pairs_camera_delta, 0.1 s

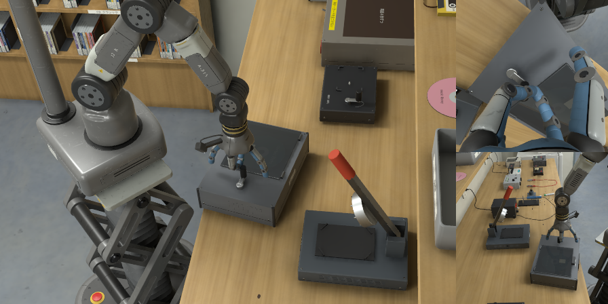R 25 35 1719, 7 70 71, 38 -68 63, 0, tips 0 1 118, 71 0 124, 0 5 123, -70 0 124. Camera 1364, -9 -70 -71

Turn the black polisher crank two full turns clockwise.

position x=+0 y=+0 z=+0 rotation rx=+0.1 ry=+0.1 rz=-0.1 thumb thumb_x=+0 thumb_y=+13 thumb_z=-10 index index_x=+2 index_y=+0 index_z=+0 middle middle_x=+0 middle_y=-32 middle_z=-27 ring ring_x=-2 ring_y=+0 ring_z=+0
